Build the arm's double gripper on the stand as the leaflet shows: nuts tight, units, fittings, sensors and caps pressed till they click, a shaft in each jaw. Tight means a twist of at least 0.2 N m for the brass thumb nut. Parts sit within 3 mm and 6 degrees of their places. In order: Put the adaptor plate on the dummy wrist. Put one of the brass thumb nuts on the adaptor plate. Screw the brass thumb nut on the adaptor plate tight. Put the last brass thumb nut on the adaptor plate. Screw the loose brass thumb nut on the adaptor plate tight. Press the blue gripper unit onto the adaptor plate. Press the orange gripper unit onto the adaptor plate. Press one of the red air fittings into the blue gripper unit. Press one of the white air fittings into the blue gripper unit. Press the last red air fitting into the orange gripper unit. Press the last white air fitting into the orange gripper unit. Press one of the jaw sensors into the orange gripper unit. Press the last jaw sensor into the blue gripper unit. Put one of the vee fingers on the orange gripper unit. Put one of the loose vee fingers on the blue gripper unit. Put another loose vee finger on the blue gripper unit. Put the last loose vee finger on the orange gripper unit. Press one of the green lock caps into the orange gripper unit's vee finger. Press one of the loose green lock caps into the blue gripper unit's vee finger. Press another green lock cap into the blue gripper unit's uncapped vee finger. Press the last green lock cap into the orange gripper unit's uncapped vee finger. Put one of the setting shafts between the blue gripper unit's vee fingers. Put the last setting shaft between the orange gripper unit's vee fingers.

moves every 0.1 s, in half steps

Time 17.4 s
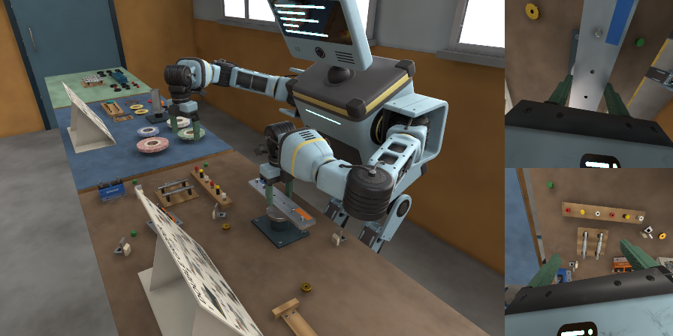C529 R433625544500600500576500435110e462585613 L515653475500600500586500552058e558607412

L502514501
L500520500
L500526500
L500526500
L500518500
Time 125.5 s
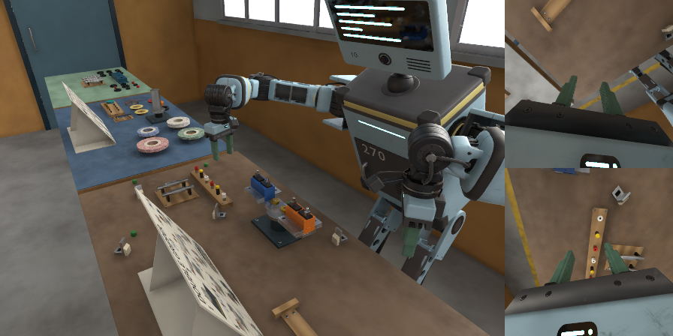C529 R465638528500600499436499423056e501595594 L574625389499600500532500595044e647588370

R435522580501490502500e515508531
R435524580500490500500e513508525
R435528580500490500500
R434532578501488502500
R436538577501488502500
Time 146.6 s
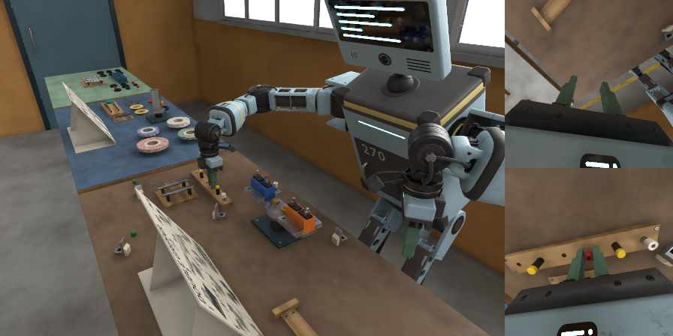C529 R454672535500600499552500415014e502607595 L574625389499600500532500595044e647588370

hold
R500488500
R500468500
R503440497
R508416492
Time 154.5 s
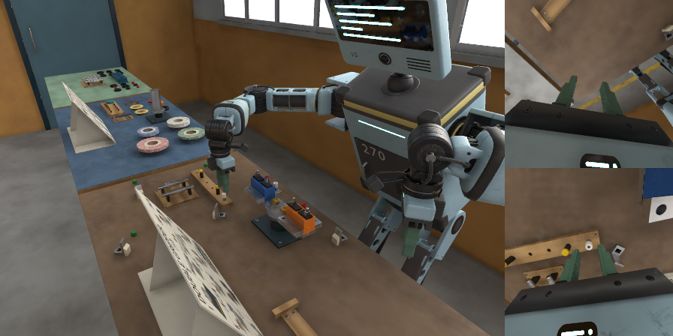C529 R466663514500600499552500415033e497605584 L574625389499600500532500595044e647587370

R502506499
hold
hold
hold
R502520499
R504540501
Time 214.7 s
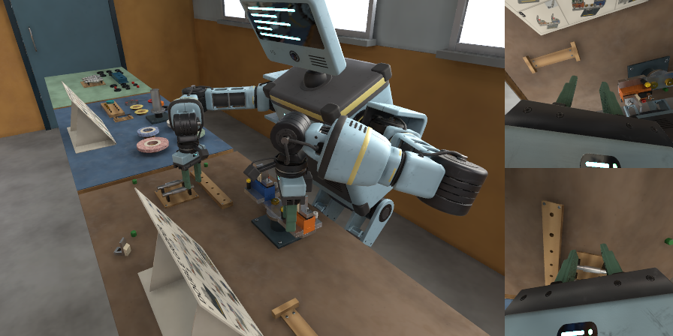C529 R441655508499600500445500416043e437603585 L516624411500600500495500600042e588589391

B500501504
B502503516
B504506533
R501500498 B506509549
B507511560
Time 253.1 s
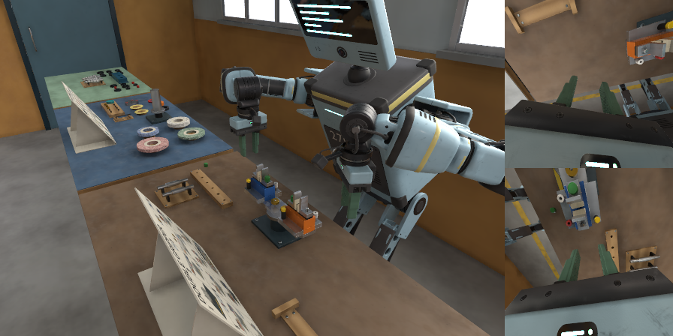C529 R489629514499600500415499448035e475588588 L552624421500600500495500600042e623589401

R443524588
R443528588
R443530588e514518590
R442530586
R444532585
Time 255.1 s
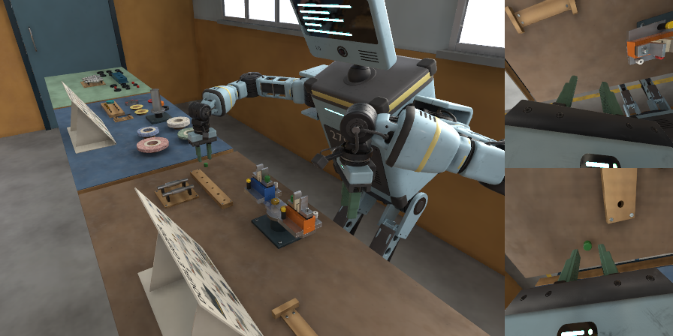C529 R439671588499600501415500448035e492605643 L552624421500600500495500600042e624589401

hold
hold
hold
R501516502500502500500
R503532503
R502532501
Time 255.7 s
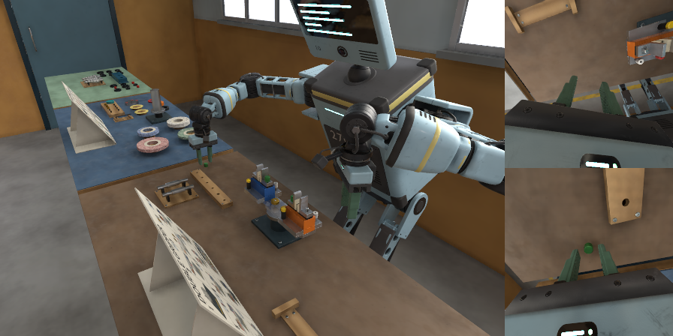C529 R440676589499600501414500449035e492606643 L552624421500600500495500600042e623589401

R500522500
R500514500
hold
hold
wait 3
R500500500498500501465
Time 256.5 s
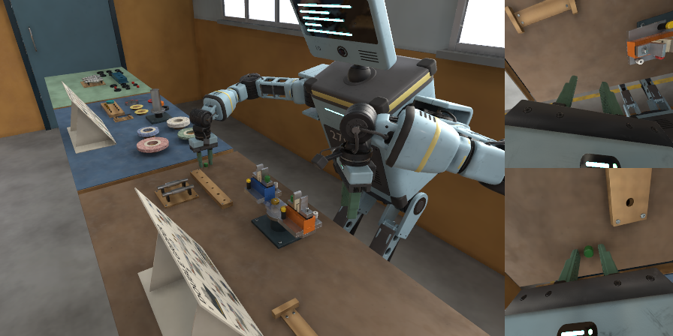C529 R440678589499600501414500448035e492607643 L552624421500600500495500600042e623589401

hold
hold
hold
R500496500
R499480498
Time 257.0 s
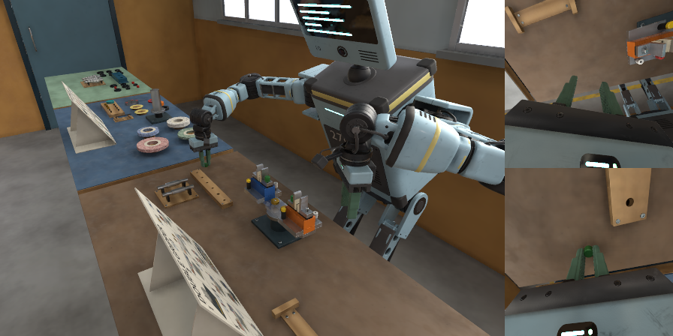C529 R440678589499600500414499448016e492607644 L552624421500600500495500600042e623589401

R504460493
R517446473
R533440452
R544444434
R551450426501500498500
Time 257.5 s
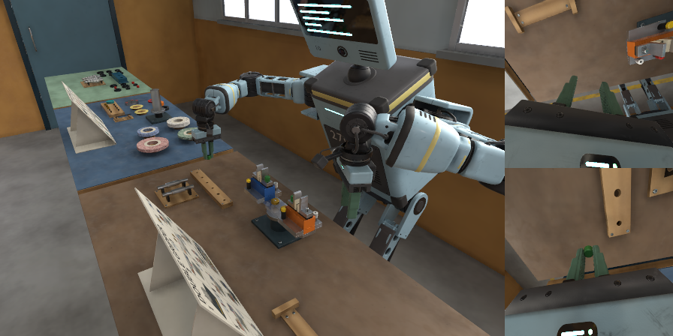C529 R446664579499600500414499449016e491604642 L552624421500600500495500600042e623589401

R551454420e474486466
R553460419e473484462
R553462419
R553464419
R554466417
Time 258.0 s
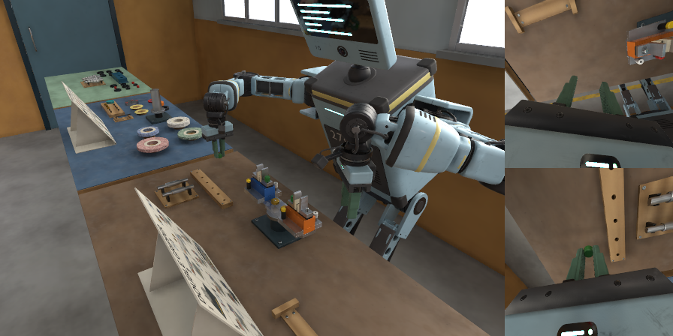C529 R461653557499600501414500449016e483601631 L552624421500600500495500600042e623589401

R554468415
R554470417e472484433
R556470416e474478428
R556468416
R554470417
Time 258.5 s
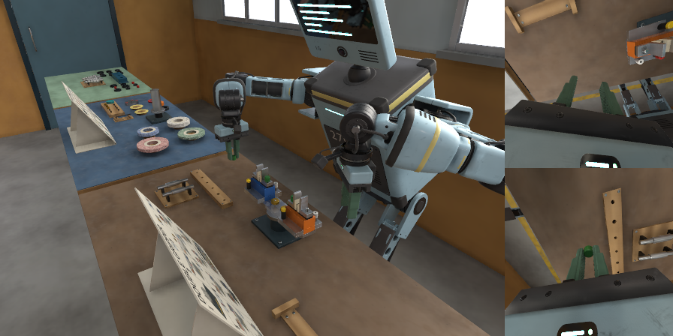C529 R476644534499600500414500449016e476596611 L552624421500600500495500600042e623589401

R554474415
R554472415
R554472417
R552476424e503478412
R541482437e507476432
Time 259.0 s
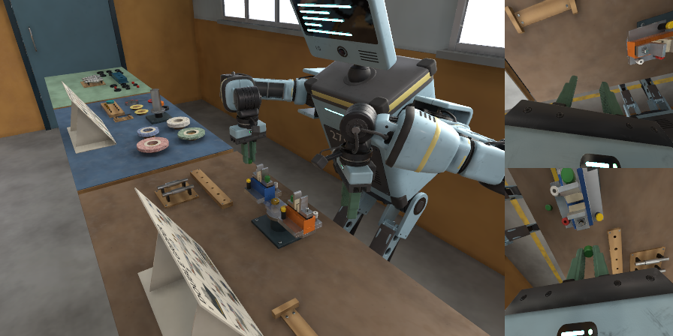C529 R491637512500600501414500449016e475592586 L552625421500600500495500600042e623589401

R531488452e507486448
R516504475
R505520495500498500500
R501516502
hold
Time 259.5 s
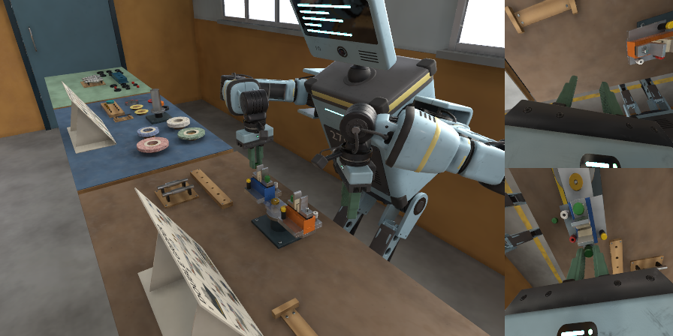C529 R495638506500600501415500448016e475591579 L552624421500600500495500600042e623589401

hold
hold
hold
R502502493
R503506489
R504510493
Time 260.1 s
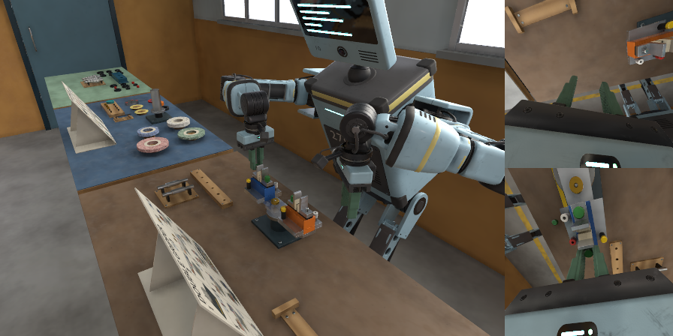C529 R496639504500600501415500448016e476592578 L552624421500600500495500600042e623589401

R501512498
R500514500
R500518500
R500524500
R500528500
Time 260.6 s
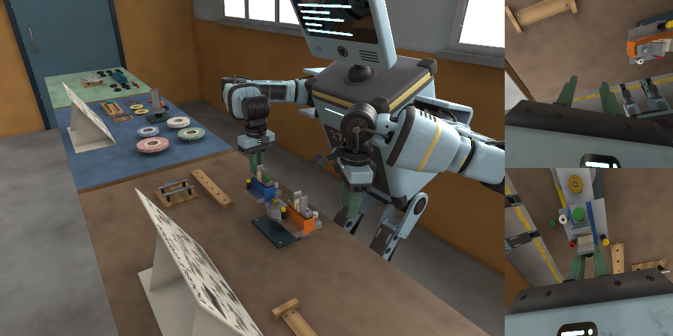C529 R496642504499600501415500448016e475593577 L552624421500600500495500600042e623589401

hold
R499512498
hold
hold
R499504498
R499498498
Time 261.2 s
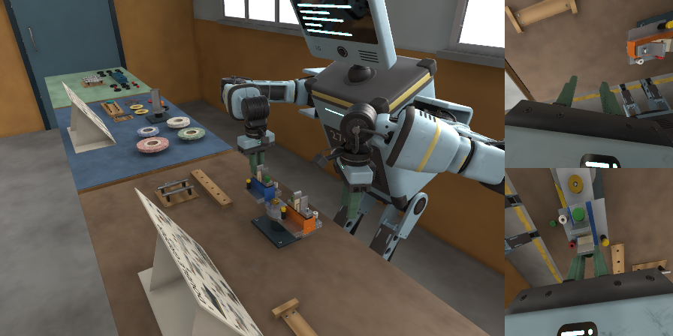C529 R496642504500600501415500448016e475594577 L552625421500600500495500600042e623589401

hold
hold
R499498498500500500519
hold
hold
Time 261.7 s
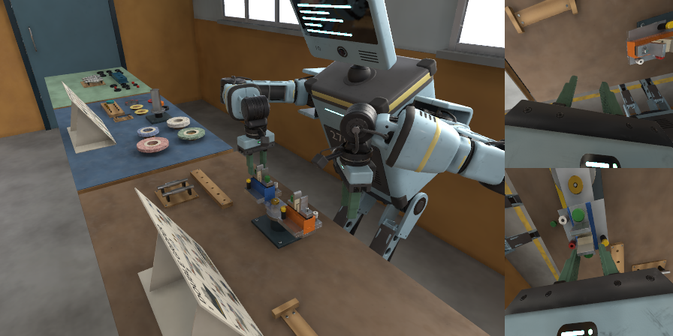C529 R496642504500600501415500448035e475594577 L552624421500600500495500600042e623589401

hold
R501496502 L499502504
R500478500 L495506520500498500500
R498458501500502500500 L489510542500494500500
R497444503500504500500 L479516568500490500500
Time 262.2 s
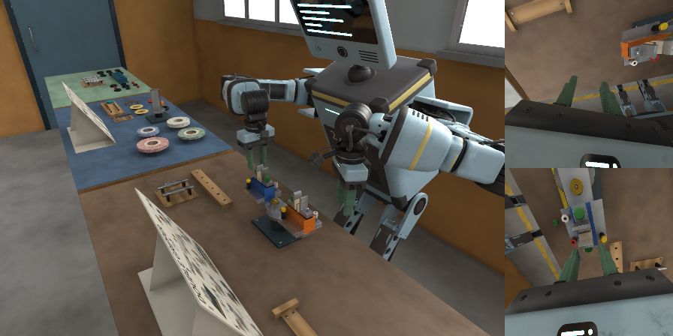C529 R496635504500600501414500449035e476591577 L550626428500600500492500600042e621589401

R492440508500508500500 L473522586500488500500
R476448527500518500500 L474526594501486502500e440490508
R457458549500526500500 L474526596502486501500e435486511
R443470565500530500500 L474526596502486499500
R437480573500534500500e499492575 L474528594502486499500
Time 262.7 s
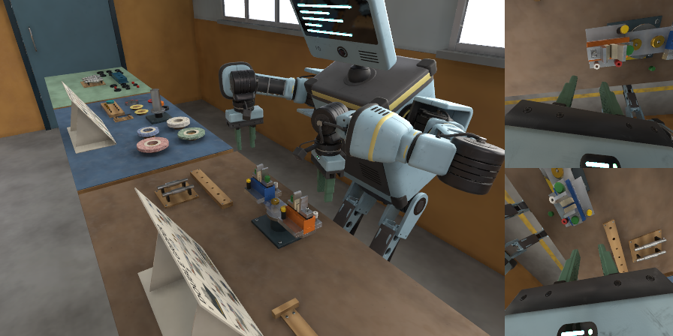C529 R486624516500600500405500468035e475586587 L542633453500600500479500598042e603587404

R433488574500536500500 L472532595502486501500
R433492574501534502500 L474532594501486502500
R431496575501534502500 L476534594500488500500
R431498575500534500500 L475536592502488501500e419502545
R433500576500534500500 L474540590502486501500e424502547
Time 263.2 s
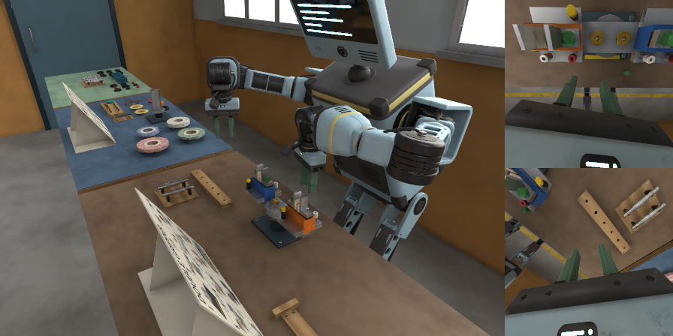C529 R467622536500600500400500501035e477587608 L535643478500600500466500594042e580587413

R433502576502534499500 L474540590502486499500
R433504574502534499500 L476546587502486499500
R431506575500534500500 L477552585501486502500
R433504574501534502500 L478556580501486502500
R435506573501534502500 L480562574502488501500
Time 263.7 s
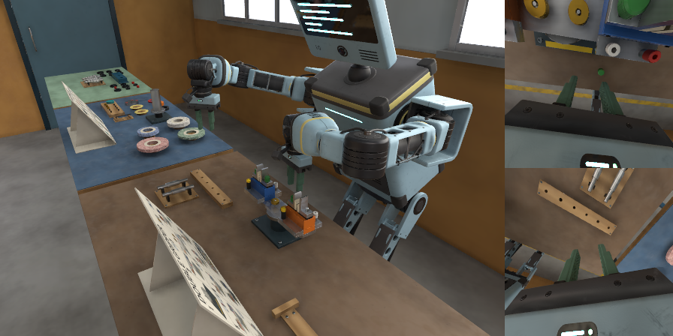C529 R448623557500600501406500533035e480590622 L528657501500600499454500589042e560592430

R440508568500532500500 L485568554502488499500e461534546
R447506558500528500500e511500524 L491566536500490500500
R461504541501520502500 L496552516501494502500
R476500527501512502500 L499534504
R489502513 L500518500
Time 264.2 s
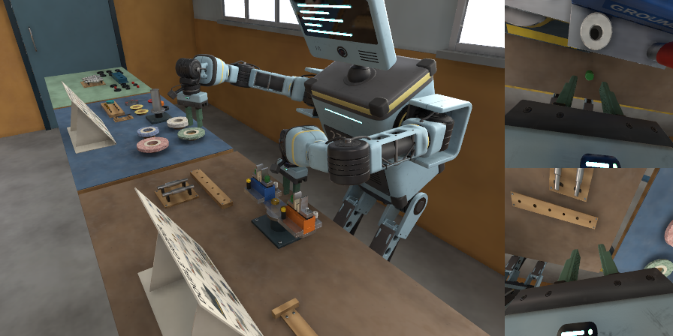C529 R437624569500600500414500551035e482591627 L526671508500600500448500586042e553600438

hold
L500500500500500500500
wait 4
R499500498
hold
R499500498
hold
hold
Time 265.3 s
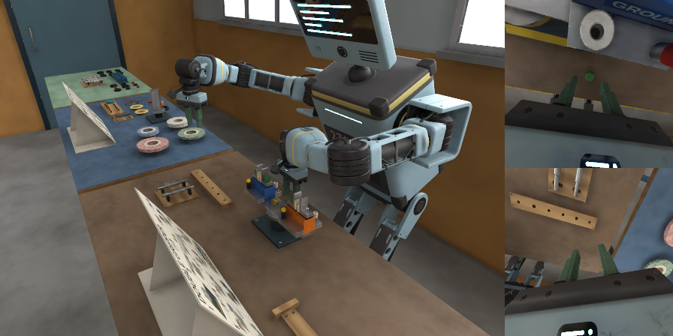C529 R437624569500600500414500551035e482591627 L526671508500600500448500586042e553601438

L498516499500500500492
L496530499
L498532499
L499524498
L500514500
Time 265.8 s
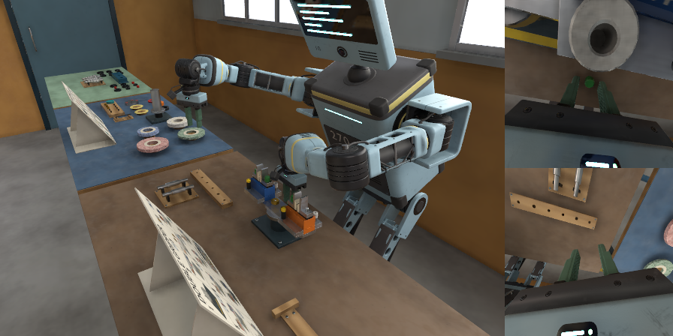C529 R437624569500600501414500551035e482591627 L526677507500600500448500586034e553605438

hold
hold
hold
hold
L500500500500500500465
hold
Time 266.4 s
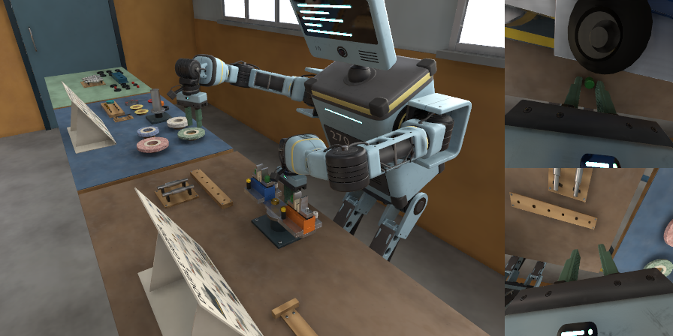C529 R437624569500600500414500551035e482591627 L526678508500600500448500586019e553605438

hold
hold
L500488500
L500468500
L499446498500508500500
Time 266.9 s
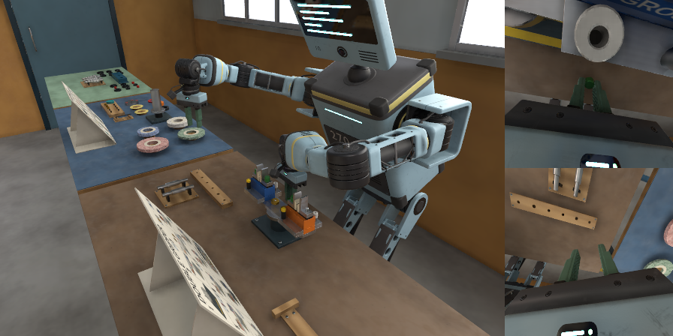C529 R437624569500600500414500551035e482591627 L526673508499600500449500586015e553603438

L500432494500520500500
L501426487500530500500e512452484
L501424481499534498500e515450486
L503424472498536499500
L503426466498536501500
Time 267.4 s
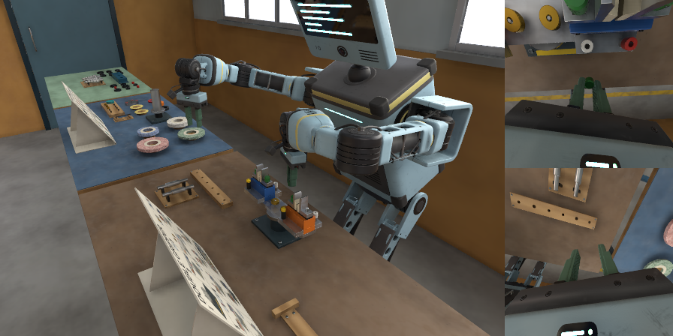C529 R437624569500600500414500551035e482590627 L526652503499600500477500597015e557591433

L504430462500536500500
L505432455499536498500
L505434451498536499500
L504436447498536501500
L506440445500536500500
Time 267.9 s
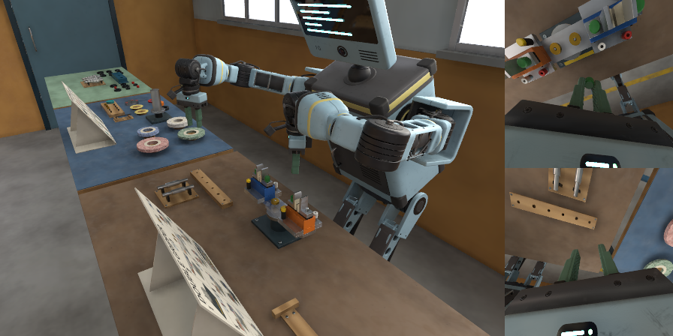C529 R437624569500600500414500551035e482590627 L528634490499600500511500599015e566584425

L505444441499536498500
L506448438498534499500
L508450436498534501500
L507456432498536501500
R502500499 L505460428499536498500e542496472
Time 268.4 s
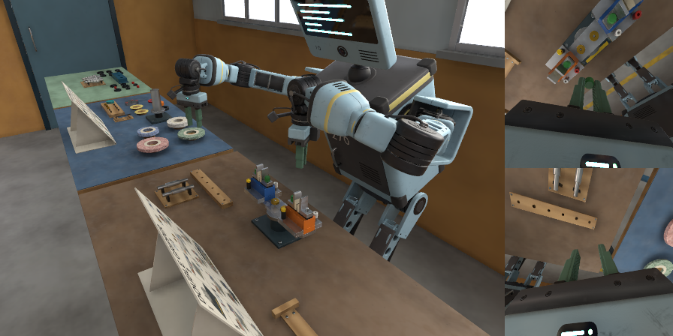C529 R437624569500600500414500551035e482590627 L530620472500600500544500590015e578582416

L507468426499536498500e548496472
L508476423498536501500e555488473
L510492421498536501500e553494475
L508508423498536501500e547512475
L507534434498536499500e539530475
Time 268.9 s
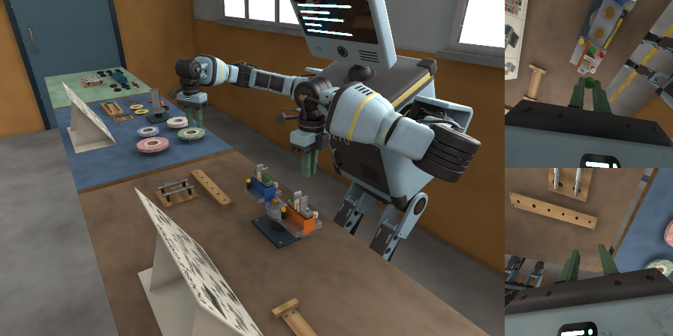C529 R437624569500600500414500551035e482591627 L533618451500600501572500570015e592582409

L503554451498536501500e530534481
L502570470499532498500
L501568487500524500500
L501558498500514500500
L502546499500506500500
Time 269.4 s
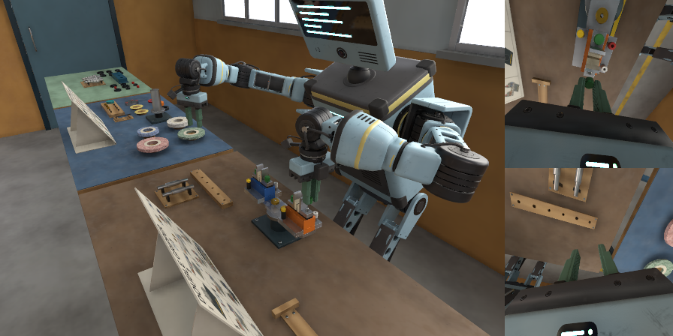C529 R437624569500600500414500551035e482591627 L533635446500600501585499552015e597591405

L500528500
hold
hold
L500500500
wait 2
L498502507
L495506512
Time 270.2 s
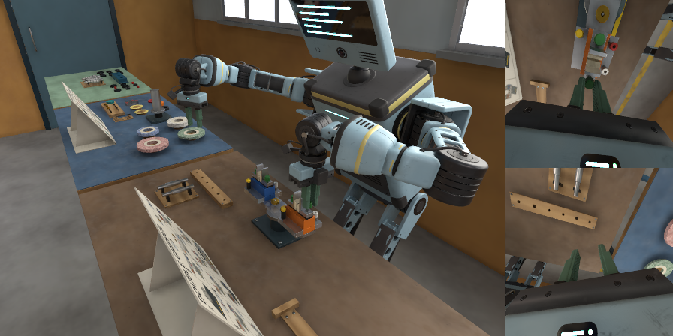C529 R437624569500600501414500551035e482591627 L533637446500600501585500552015e597593405

L496510507
L499512502
L500516500
L500518500
L500520500
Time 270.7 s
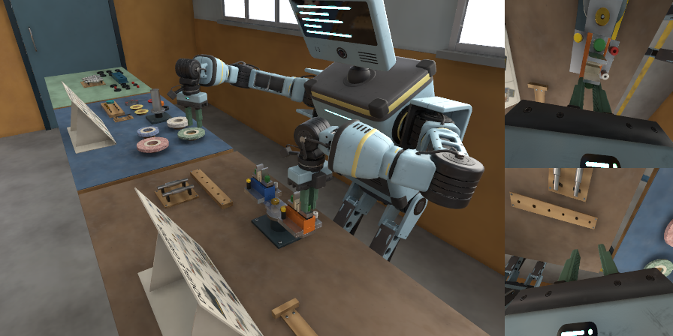C529 R437624569500600500414500551035e482591627 L532641447500600500585500552015e596595405

L500516500
hold
hold
hold
L502506499
L502500499
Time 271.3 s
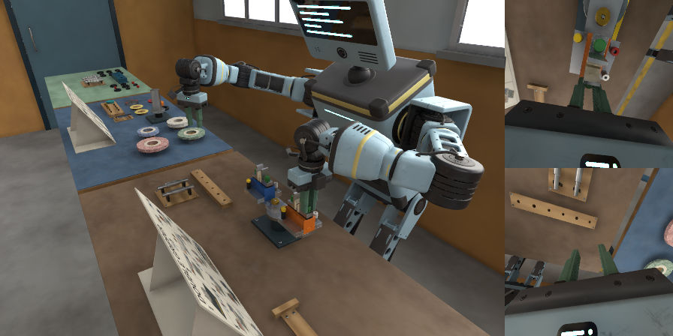C529 R437625569500600500414500551035e482591627 L532641447500600501585500552015e596596405

L500498500
hold
hold
hold
L502498499498500501519
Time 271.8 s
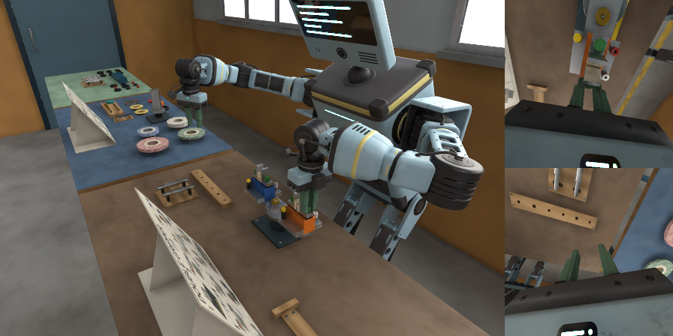C529 R437624569500600500414500551035e482591627 L532641447500600501585500552016e596596405

hold
hold
hold
L498496501
L498476501e501482502
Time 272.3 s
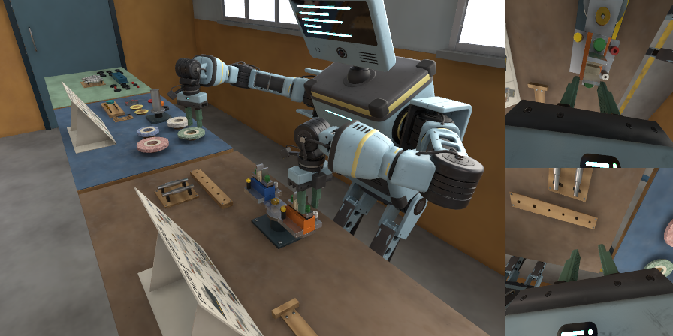C529 R437624569500600501414500551035e482591627 L532640447500600500585500552034e596595405

L500454500
L503438495
L509434487
L521440461
L534456435
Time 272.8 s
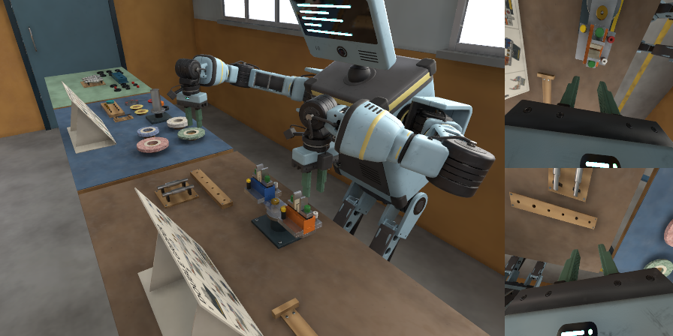C529 R437625569500600500414500551035e482591627 L535624441500600500585500552034e599588405

L544474418e568496484
L548488408
L549500406
L550508408499500498500
L547508413
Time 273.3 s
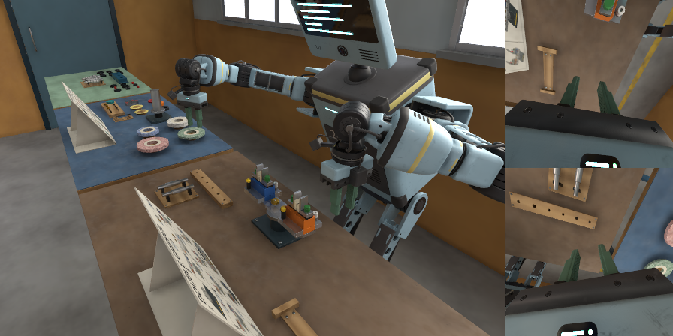C529 R437625569500600501414500551035e483590627 L549623417500600501586500552034e619591401

L539510423
L529510445
L518506466
L508502485
hold
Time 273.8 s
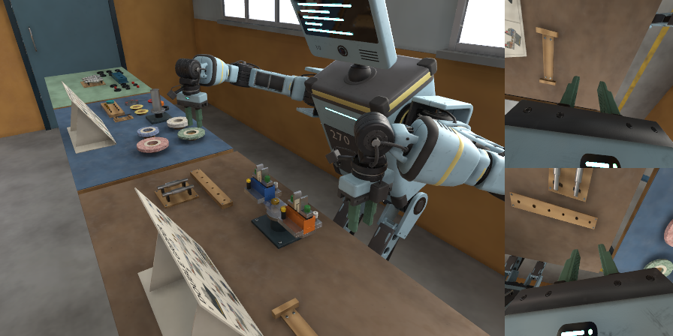C529 R437624569500600500414500551035e483590627 L555624406500600501586500552034e628593401

L500500500
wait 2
B501504500
B503511500
B505518501
B507524501
